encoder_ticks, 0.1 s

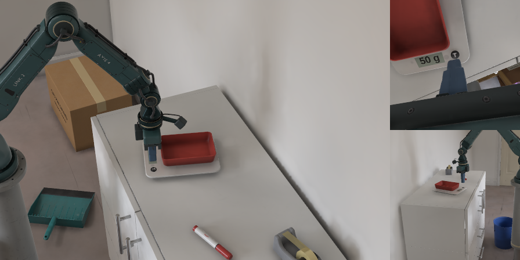R joints 11 37 111 0 33 5, 429 -81 871, 0 0 -100, -27 -96 0, 0. Camera 20 -1357 2112, 30 70 -65, 92 -39 0
2168,2464,3306,2050,2421,2102,0

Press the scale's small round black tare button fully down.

2168,2455,3304,2050,2434,2102,0
